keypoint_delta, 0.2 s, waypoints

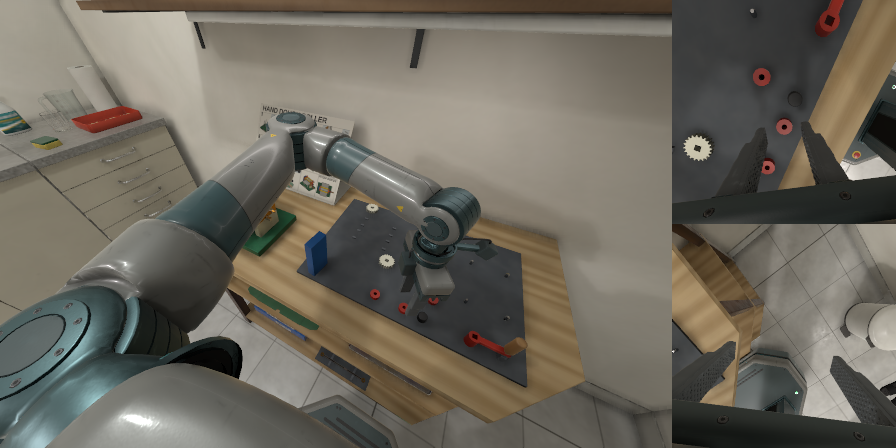R 558 362 9, 0 100 0, 29 0 -96, 128. L 166 484 248, 0 100 0, 2 0 -100, 46. Base. Head 29 44. Camera 546, 0 70 72, 100 0 0

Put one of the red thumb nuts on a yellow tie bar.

R500500500499500501500500501 L498522501498499494499500503 B500500500 E500500
